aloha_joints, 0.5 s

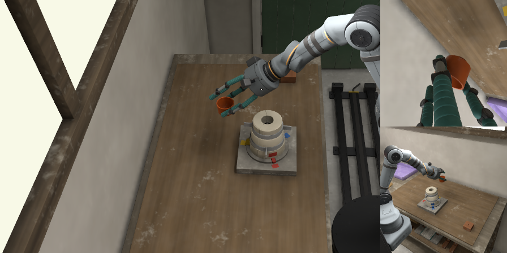R joints -60 86 22 117 101 25 -42, 654 3 238, 78 2 -63, -63 -1 -78, 62. Torso joints 796. Base. Camera 493 1037 1290, 18 -65 -74, -98 -13 -12
[-1.052, 1.503, 0.381, 2.047, 1.755, 0.441, -0.737, 0.49, 0.796, 0.000, 0.000, 0.000]

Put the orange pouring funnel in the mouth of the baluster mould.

[-1.185, 1.791, 0.145, 2.393, 1.698, 0.599, -0.932, 0.18, 0.796, 0.000, 0.000, 0.000]
